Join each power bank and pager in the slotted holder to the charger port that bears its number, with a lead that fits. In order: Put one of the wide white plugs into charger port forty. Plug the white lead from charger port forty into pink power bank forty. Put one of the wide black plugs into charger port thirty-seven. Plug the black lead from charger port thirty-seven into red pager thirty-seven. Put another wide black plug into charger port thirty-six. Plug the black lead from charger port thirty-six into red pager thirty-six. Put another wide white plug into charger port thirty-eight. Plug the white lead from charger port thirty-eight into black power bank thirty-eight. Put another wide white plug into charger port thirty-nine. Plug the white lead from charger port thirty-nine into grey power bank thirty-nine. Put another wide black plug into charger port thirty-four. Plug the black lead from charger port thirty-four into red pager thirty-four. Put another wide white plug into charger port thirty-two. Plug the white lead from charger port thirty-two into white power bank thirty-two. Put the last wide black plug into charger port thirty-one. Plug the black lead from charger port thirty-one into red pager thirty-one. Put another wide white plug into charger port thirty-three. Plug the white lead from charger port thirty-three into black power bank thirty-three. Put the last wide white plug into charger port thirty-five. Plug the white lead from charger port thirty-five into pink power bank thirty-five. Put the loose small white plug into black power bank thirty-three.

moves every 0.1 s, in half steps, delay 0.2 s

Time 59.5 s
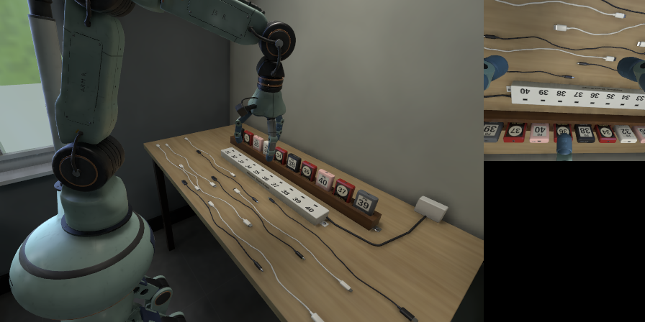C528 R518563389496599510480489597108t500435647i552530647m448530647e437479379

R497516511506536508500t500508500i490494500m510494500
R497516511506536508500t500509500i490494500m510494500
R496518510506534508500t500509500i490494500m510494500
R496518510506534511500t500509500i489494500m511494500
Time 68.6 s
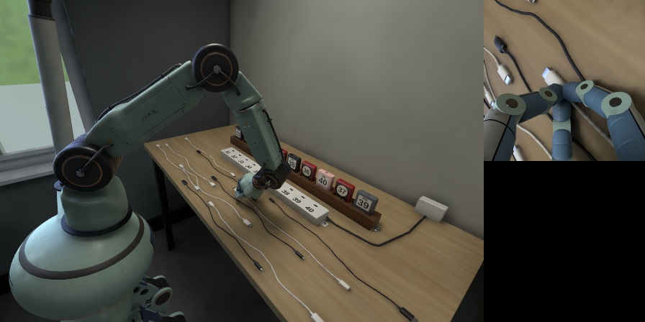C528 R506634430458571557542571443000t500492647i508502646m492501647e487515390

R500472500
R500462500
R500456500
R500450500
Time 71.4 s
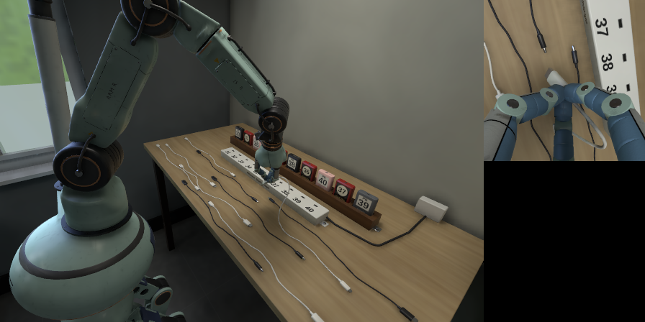C528 R531602408510595530599492492000t500493647i507503647m493503647e457488383

R537490483494478469500
R538492481494478469500
R541494484496478470500
R541498487496478470500
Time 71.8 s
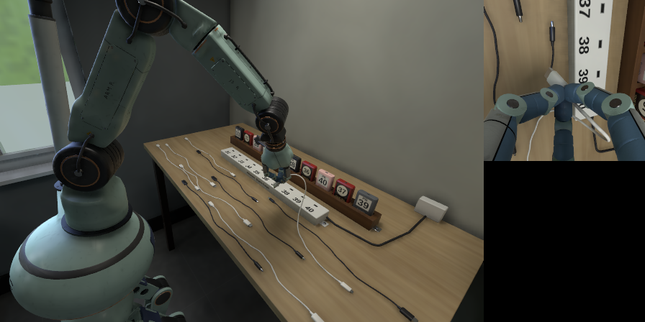C528 R538600405524593529596473507000t500493647i507503647m493503647e457487382

R542500488496480470500
R544504490496480470500
R547512493496480473500
R551522497496482476500
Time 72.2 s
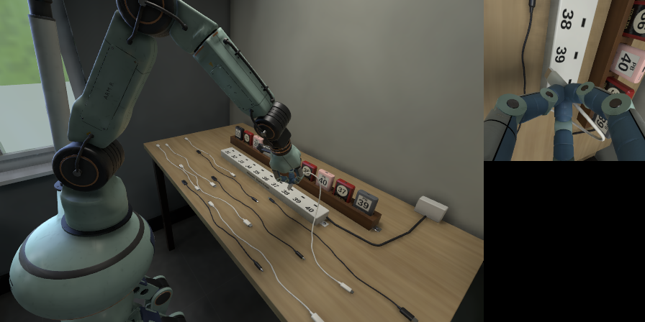C528 R549600401541586532583451525000t500493647i507503647m493503647e460488380

R558536504496484476500
R568552514496484479500
R569560518496486482500
R545540514
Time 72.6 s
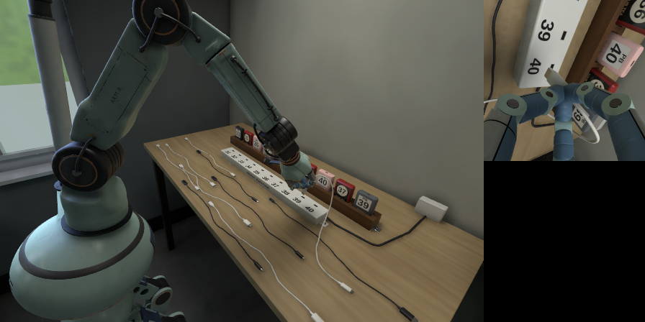C528 R561606402551579535570438537000t500493647i507503646m493503647e471496380

R516516507500498494500
R500498503
hold
hold
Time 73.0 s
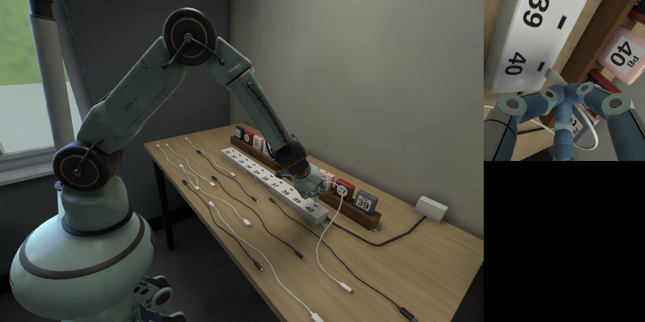C528 R569613404554576536564435541000t500493647i507503646m493503647e476501381

hold
R508508497501494499500
R514516494501490499500
R511518494
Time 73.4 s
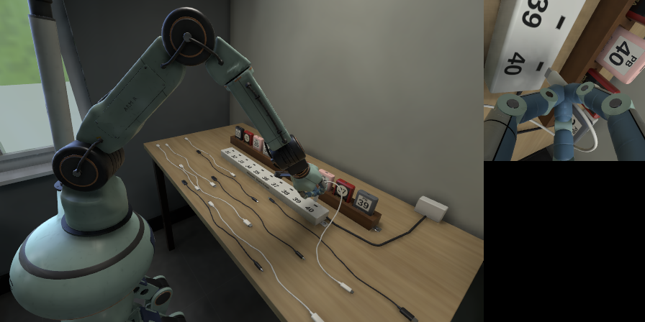C528 R569612404554575537563434541000t500493647i507503646m493503647e477502381

R504510499
R500506500
hold
hold
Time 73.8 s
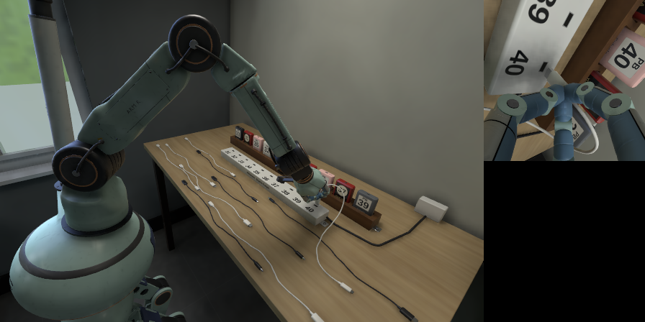C528 R571615403553575539561434543000t500493647i507503646m493503647e479504380

hold
hold
R497504500
hold
R500506500
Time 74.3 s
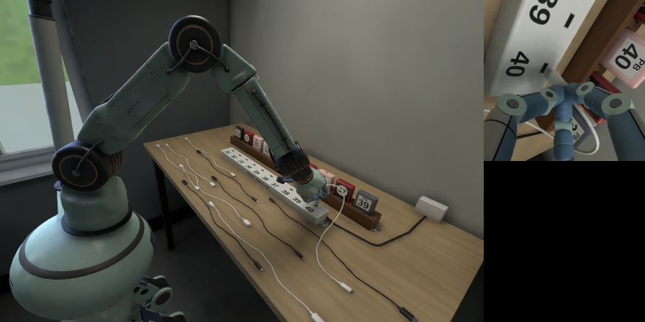C528 R571616403553575539561434543000t500493647i507503646m493503647e480504380

R500506500
R500506500
Ri492496496
hold
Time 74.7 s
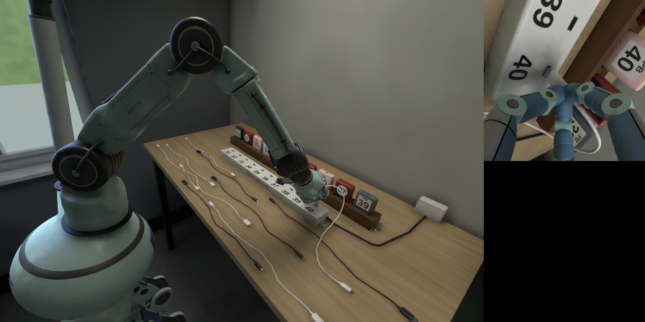C528 R571617403553575539561434543000t500493647i507503647m493503647e480505380

hold
hold
R499504499
R497506497
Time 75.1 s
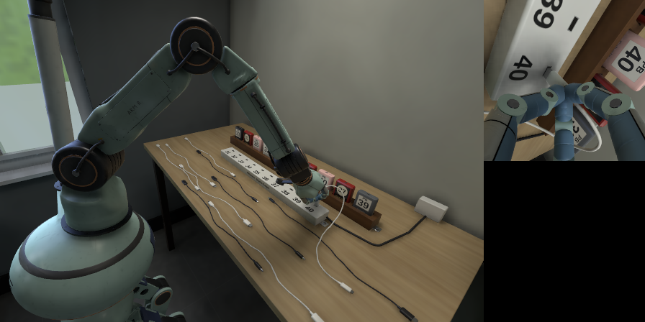C528 R571617403553575539561434543000t500493647i507503647m493503647e480505380

R497510497
R497514497
R497518497
R497522497t500506497
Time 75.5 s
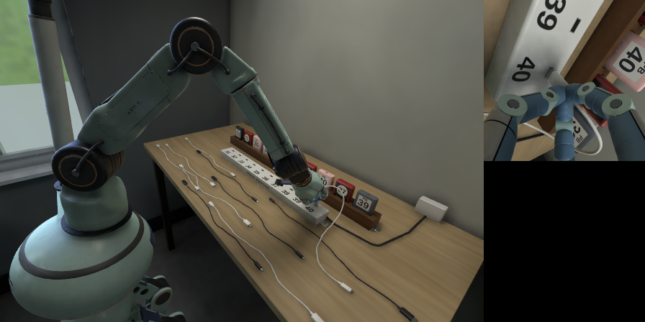C528 R570618403554575540561433543000t500494647i507505647m493504647e481505380

R500524497
R501524499
R500522497
R497524497
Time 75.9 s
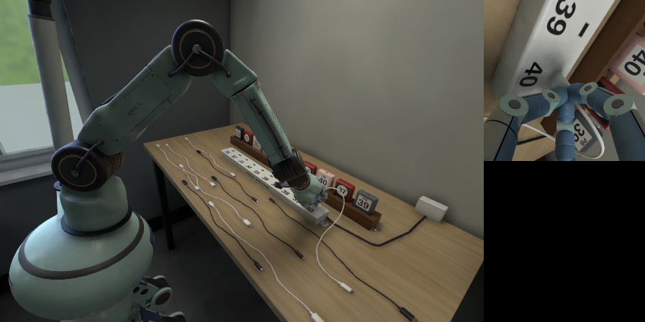C528 R570620402554574540561433543001t500495646i509507648m492506648e481506379

R500522500
R499520504
R500520506
R503520506
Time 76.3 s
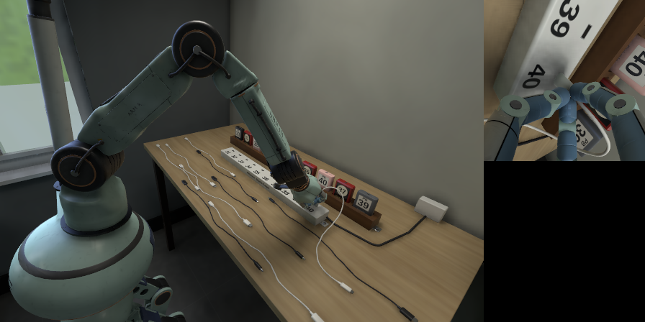C528 R569620402554574540560432543002t500497645i510509649m493508648e482506379

R504516504
R503512503
R503504503
R503496503
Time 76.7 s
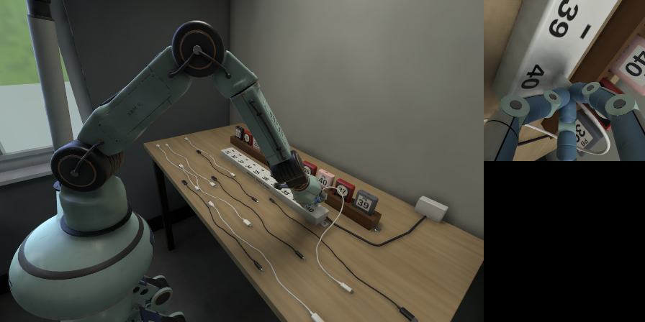C528 R569620402554574540560433543001t500497645i510508649m493507648e482506379

R503494503i489492494
R504494501
hold
hold
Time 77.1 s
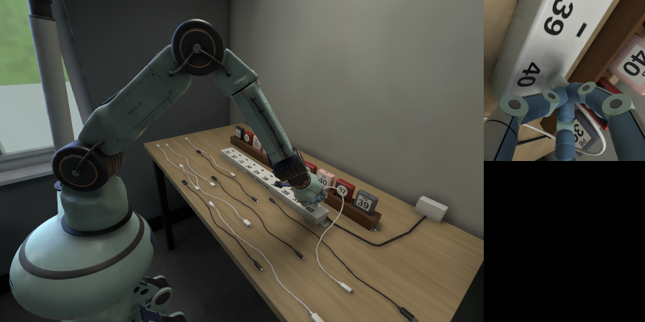C528 R570619402553575539561434543000t500495646i508504648m494505647e481505380

R500500500
R500502500
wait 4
Rt500503498i492496495m507495496
Rt500498499i497499497m502498497
Rt500492500i503502498m496501499
Rt500491501i505503499m493503500
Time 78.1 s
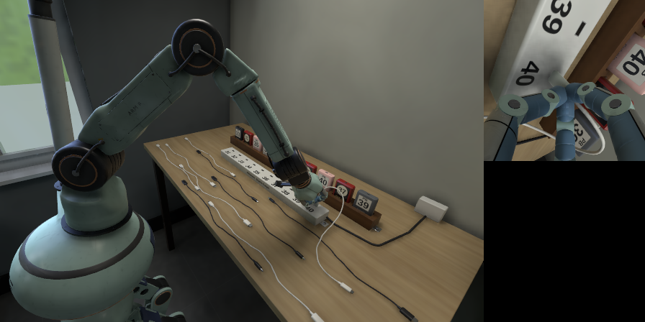C528 R570619403553575539561434543000t500495646i508504648m494505647e481505380

Ri505503500
hold
hold
hold
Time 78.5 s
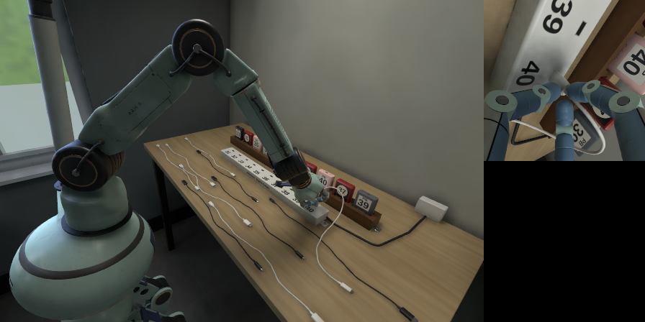C528 R570619402553575539561434543011t500486646i512506646m488507647e481506380

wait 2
R499500499
R497496497
R491490494
R487482490
R480472486
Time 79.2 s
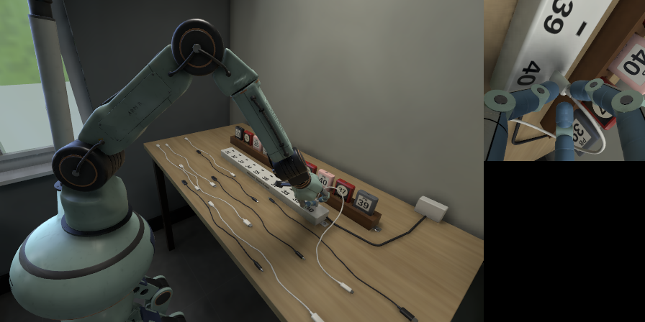C528 R570619402553575539561434543014t500485647i513507646m487508647e481505379

R472462480
R469456478493494501500
R472458478482486504500
R477464480473480504500
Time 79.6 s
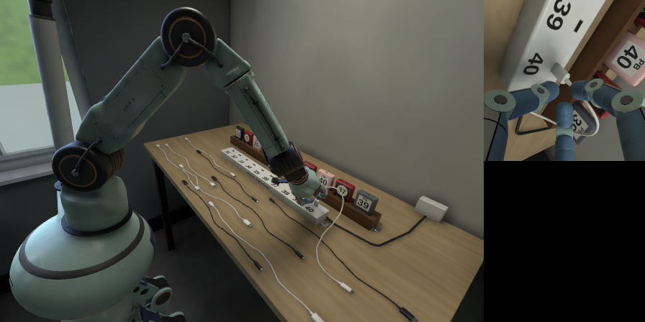C528 R565612399553575539561434544014t500485647i513507646m487508647e474498378

R483470480470478504500
R487480479470476504500
R494488477469476506500
R500494477469478506500
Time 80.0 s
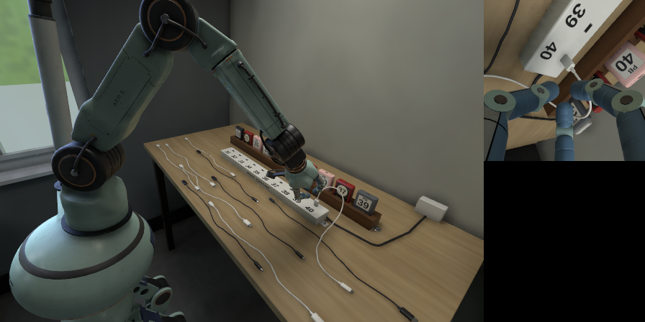C528 R560605395547582533556444561014t500485647i513507646m487508647e468494378

R501496476470478504500
R501498476470478504500
R504500476469478506500
R504504476469478506500
